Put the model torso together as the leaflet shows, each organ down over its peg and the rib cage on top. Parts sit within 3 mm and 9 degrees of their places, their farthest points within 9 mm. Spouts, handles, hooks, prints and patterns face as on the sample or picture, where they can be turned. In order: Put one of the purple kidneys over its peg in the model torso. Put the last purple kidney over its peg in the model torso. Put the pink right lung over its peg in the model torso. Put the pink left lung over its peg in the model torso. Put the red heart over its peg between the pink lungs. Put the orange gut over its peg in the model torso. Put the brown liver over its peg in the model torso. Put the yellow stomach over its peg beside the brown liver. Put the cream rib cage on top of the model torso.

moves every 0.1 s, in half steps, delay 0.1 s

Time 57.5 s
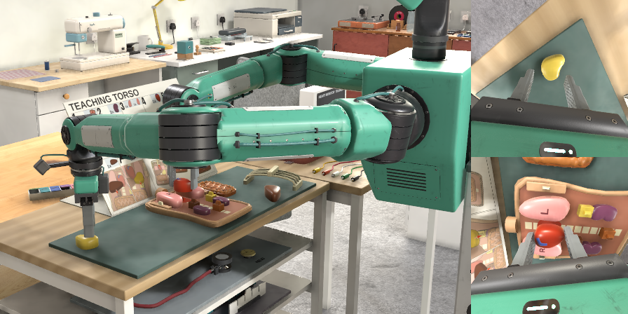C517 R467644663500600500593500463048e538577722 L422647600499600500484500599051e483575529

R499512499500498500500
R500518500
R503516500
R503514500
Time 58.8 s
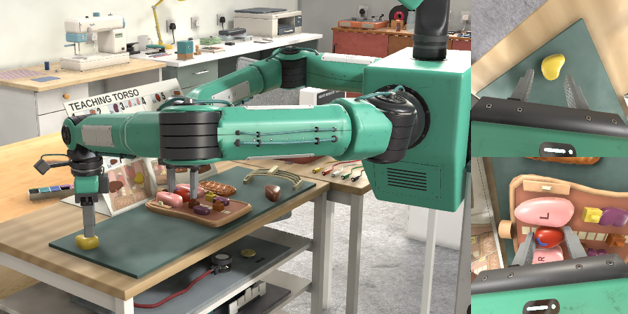C517 R467651662499600501593501464047e537579721 L422647600499600500484500599051e483575530

R503498500500500500509
R500500503500500500500
hold
R503494500
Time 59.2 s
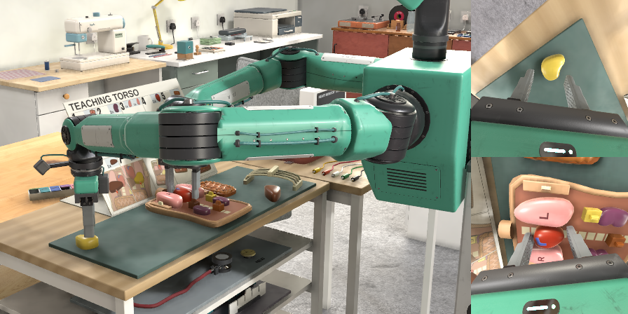C517 R467651663500600501593501464056e537579721 L422647600499600500484500599051e483575530

R506472500
R506454503499506501500
R511450514500526500500
R521460527500550500500
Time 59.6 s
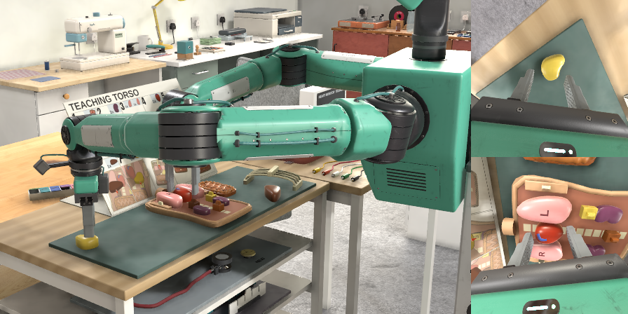C517 R467646663500600501593501463056e538577721 L422647600499600500484500599051e483575530

R526476533500564500500
R527492535500570500505
R527498535500570500500
R527500535500570500500
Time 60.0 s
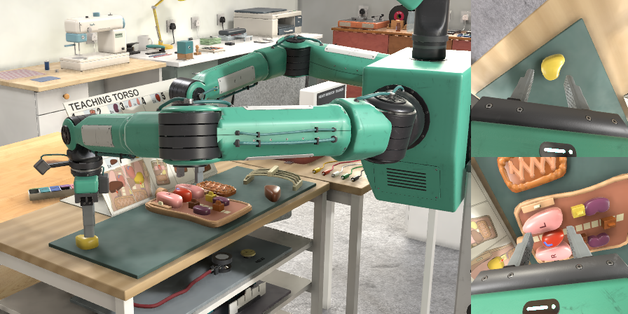C517 R471641669500600501568501427059e541572728 L422647600499600500484500599051e483575530

R529498536500570500500
R529498536500570500507
R526498536500572500500
R527498535500572500500
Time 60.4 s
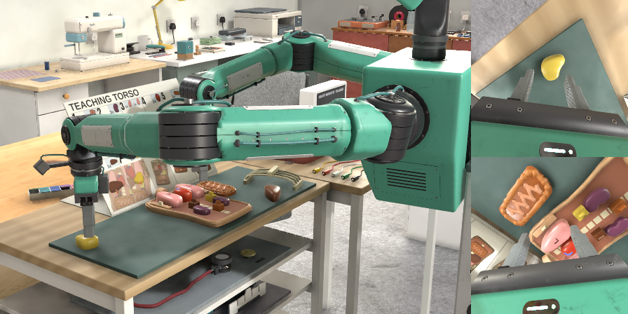C517 R477641676500600501523501403068e546570736 L422647600499600500484500599051e483575530

R527498535500570500500
R527500535500570500500
R527508535500568500500
R525518532499562499500
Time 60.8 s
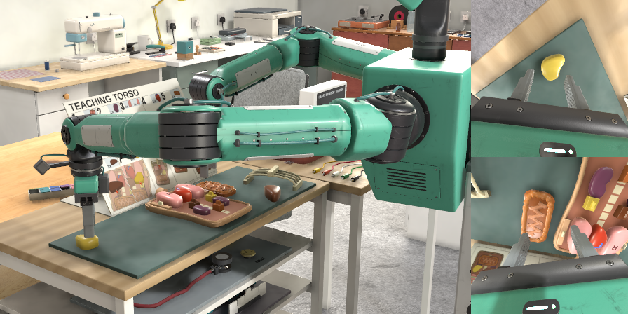C517 R483641683500600501470501404068e551568743 L422647600499600500484500599051e483575530

R516530520499542499500
R508536509500520500500
R504524504
R504508502
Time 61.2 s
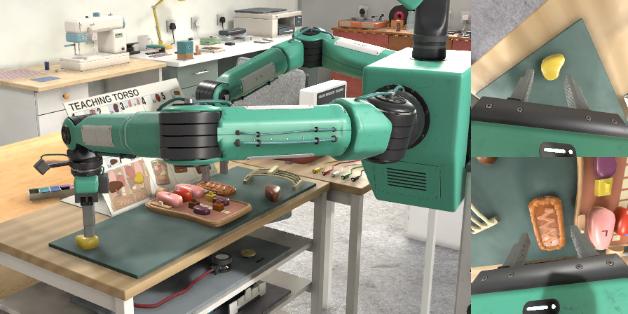C517 R486646688501600500442500418068e554569747 L422647600499600500484500599051e483575530

hold
hold
R503510503
R501522504
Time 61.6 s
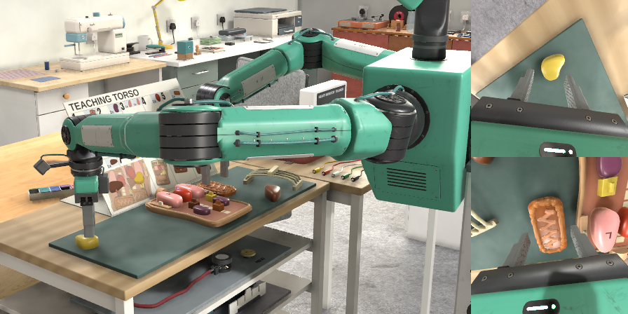C517 R486648688500600500441500419068e554570747 L422647600499600500484500599051e483575530

R503526503
R503524503
R503516500
R503508500500500500487
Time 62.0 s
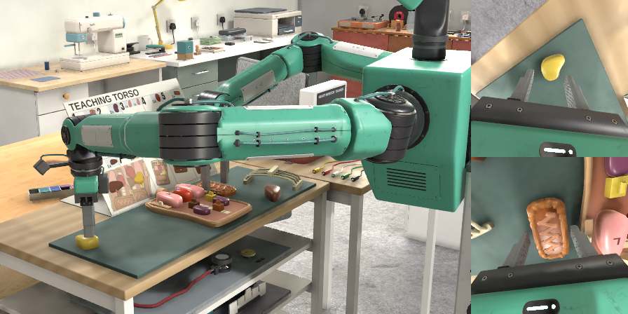C517 R486654688500600500442501419068e553573747 L422647600499600500484500599051e483575530

hold
R503500503
R503500503500500500496
hold
hold
